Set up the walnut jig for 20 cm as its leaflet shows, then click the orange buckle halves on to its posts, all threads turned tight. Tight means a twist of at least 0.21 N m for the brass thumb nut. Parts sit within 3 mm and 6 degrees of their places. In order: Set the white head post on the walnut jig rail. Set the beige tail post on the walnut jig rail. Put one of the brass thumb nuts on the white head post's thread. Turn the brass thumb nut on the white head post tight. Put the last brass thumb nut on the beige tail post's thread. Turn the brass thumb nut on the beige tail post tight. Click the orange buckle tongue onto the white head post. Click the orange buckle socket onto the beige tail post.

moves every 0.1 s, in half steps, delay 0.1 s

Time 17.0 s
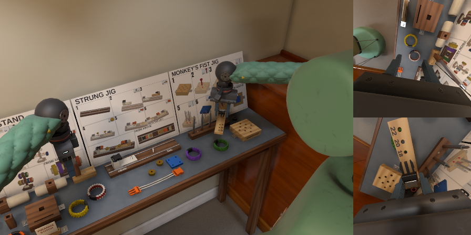C536 R545694512500600501404500528035e667629476 L411673412500600500449501586054e383625289

R403496433499548502500e411524532
R401496432499548502500 L502496496
R403496433500548500500
R404496433500546500500
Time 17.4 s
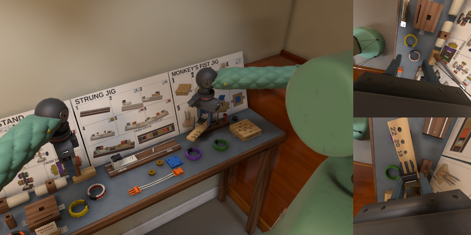C536 R524694498500600500419500559035e650633482 L411673412500600500449501586054e383624289

R409496438500544500500
R426496449499536502500
R439496459499528502500
R459500469500520500500
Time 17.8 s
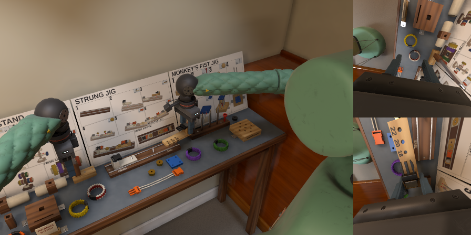C536 R506694486500600501441500581035e633638486 L411673412500600500449501586054e383624289

R476502481500514500500
R491504492
R497502497
hold
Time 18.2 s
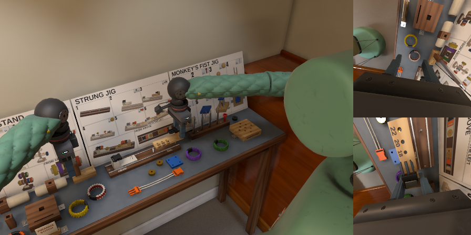C536 R500694482500600500450500587035e626640486 L411673412500600500449500586054e383624289

hold
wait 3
R503498497
hold
hold
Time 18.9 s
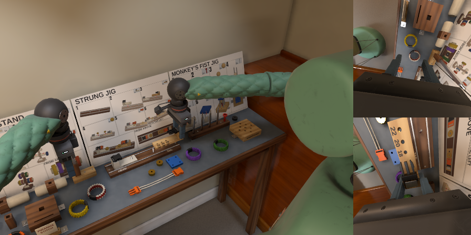C536 R499695482500600500450500586035e626640486 L411673412500600500449500586054e383624289

hold
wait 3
R491500507
R480506516
R464514528e453506504
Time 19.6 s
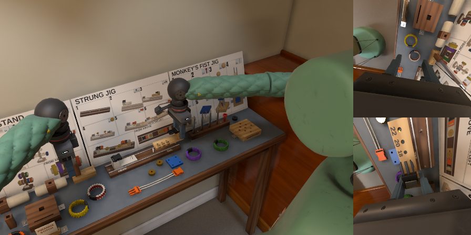C536 R499695482500600500450500586035e626640486 L411673412500600500449500586054e383624289

R455522535
R459528530
R474534520
R489530511
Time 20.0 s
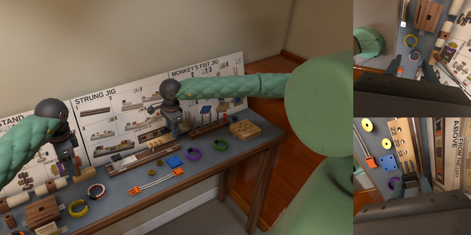C536 R491700489501600500450500586035e618642487 L411673412500600500449501586054e383624289

R497522503
R500510500
R501502498
hold
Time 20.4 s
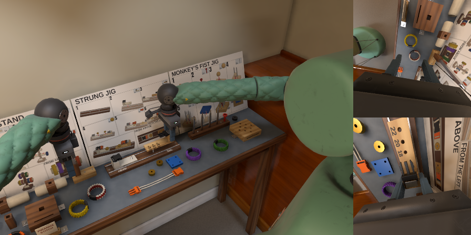C536 R489706490500600500450500586035e616644487 L411673412500600500449500586054e383624289

hold
hold
R503500499
R503504499
R503508499
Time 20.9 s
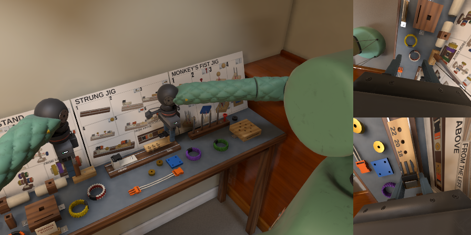C536 R489706490500600500450500586035e616644486 L411673412500600500449500586054e383624289

R501508498500498500500
R501508498
R501510498
R501510498
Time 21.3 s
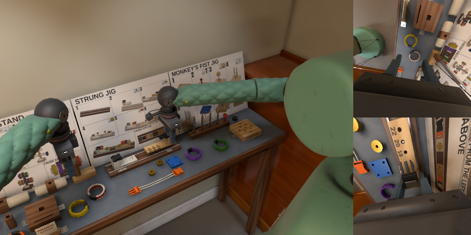C536 R489709490500600500449500586035e616645486 L411673412500600500449500586054e383624289

R501508498
R503508499
R503508497
R501508498
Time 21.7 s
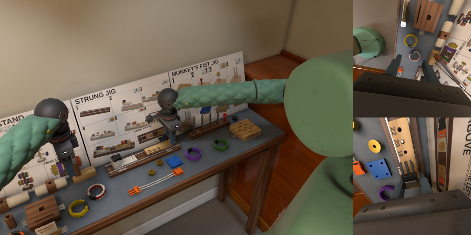C536 R489711490500600500449500586035e616646486 L411673412500600500449500586054e383624289

R501506498
hold
R501500498
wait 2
R501496498
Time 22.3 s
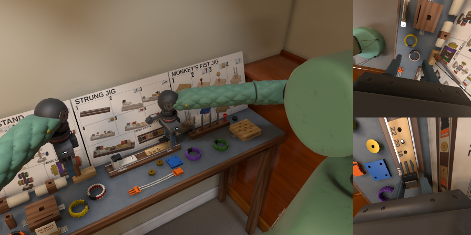C536 R489713490500600500449500586035e616647486 L411673412500600500449500586054e383624289

hold
hold
hold
R503498499500500500519
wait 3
R501496498
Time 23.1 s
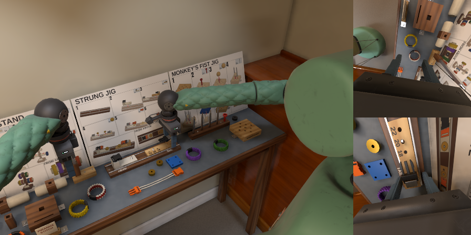C536 R489713490500600500449500586054e616647486 L411673412500600500449500586054e383624289

hold
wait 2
R501484498
R501466498
R500438496
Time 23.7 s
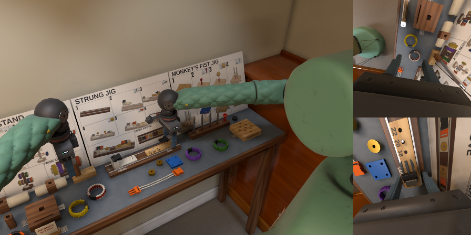C536 R489712490500600500449500586054e616647486 L411673412500600500449500586054e383624289

R495420485500498500487
R484422461500496500500
R469444435501492498500
R458474410501490498500
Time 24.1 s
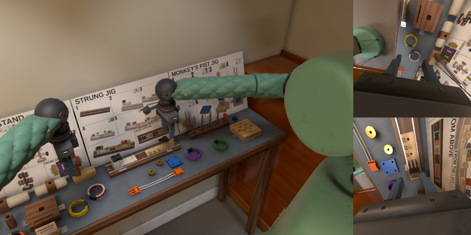C536 R487697485500600500447500585041e615642487 L411673412500600500449500586054e383624289

R451488396500488500500
R449496389499488502500
R451500395500488500500
R457510406500490500500
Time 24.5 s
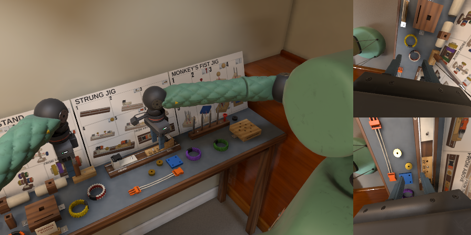C536 R477695464500600501440500580041e603643487 L410673412500600500449501586054e383624289

R470522428500492500500
R483532458
R494532482
R500522496
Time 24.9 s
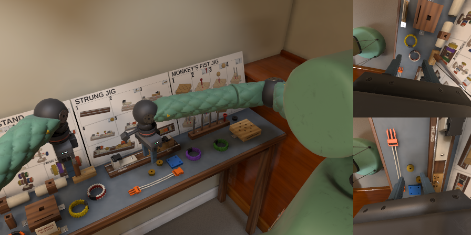C536 R471700451501600501437500577041e593647485 L410673412500600500449500586054e383624289

R503510499
R503500499
hold
hold
hold
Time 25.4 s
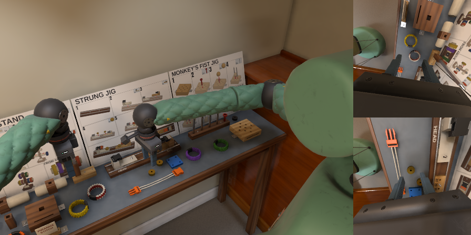C536 R470703451500600501437500577041e592649484 L410673412500600500449500586054e383624289

hold
hold
R504498502
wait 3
R503508499499508502500
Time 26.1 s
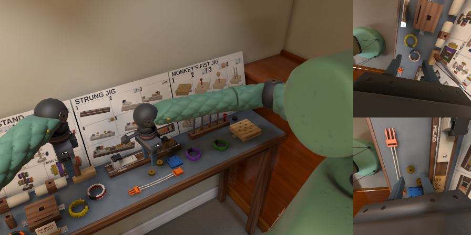C536 R471703451500600501437500577041e592649484 L410673412500600500449500586054e383624289

R505520498497516501500
R508542497497524501500
R506558496500528500500e498532490
R506560496500520500500
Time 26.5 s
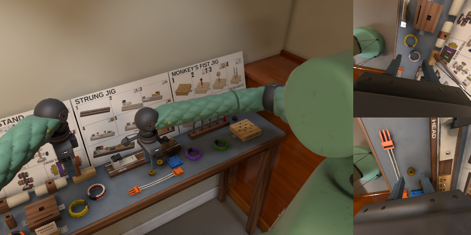C536 R471707451500600500445500584041e594652484 L410673412500600500449500586054e383624289

R503548497
R503530499
R503512499
R502500501
